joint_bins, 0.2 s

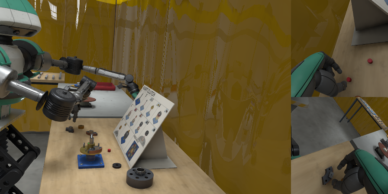R joints 72 3 -82 91 95 -72 -50, 277 184 928, 0 -1 -100, -68 73 0, 15, tips 15 26 124, 15 68 125, 6 43 74, -10 40 66, -21 39 59. L joints 84 54 -89 59 114 -51 -45, 624 362 914, 0 0 -100, -77 63 0, 11, tips 15 -28 124, 15 -65 125, 6 -44 74, -10 -40 66, -21 -39 60. Torso joints 283. Base. Camera 532 -1151 1337, 8 98 -20, 99 -6 9

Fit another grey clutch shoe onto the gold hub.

125 123 127 120 129 128 120 39 128 128 128 128 128 128 128 128 128 128 128 128 128 128 128 128 128 128 128 128 128 128 29 128 128 128 128 128 128 128 128 128 128 128 128 128 128 128 128 128 128 128
